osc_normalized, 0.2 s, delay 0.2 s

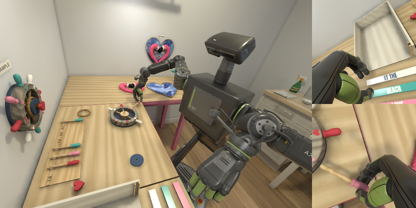R 158 -482 46, -9 52 -85, 43 -75 -50, 13, tips 15 32 124, 24 60 126, 6 61 125, -10 43 56, -22 42 51. L 402 248 232, 0 0 -100, -100 0 0, 28, tips 15 -25 124, 23 -69 125, 6 -68 125, -10 -40 66, -21 -39 60. Base. Camera 670 312 609, -56 -65 -52, -81 57 15

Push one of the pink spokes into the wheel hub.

[0.069, 0.045, -0.005, 0.000, 0.000, 0.000, 1.00, 0.000, 0.000, 0.000, 0.000, 0.000, 0.000, 0.002, 0.004, 0.007, 0.000, 0.000, 0.000, 0.000, 0.000, 0.000, 0.000, 0.000, 0.000, 0.000, 0.000, 0.000, 0.41, 0.000, 0.000, 0.000, 0.000, 0.000, 0.000, 0.000, 0.000, 0.000, 0.000, 0.000, 0.000, 0.000, 0.000, 0.000, 0.000, 0.000, 0.000]
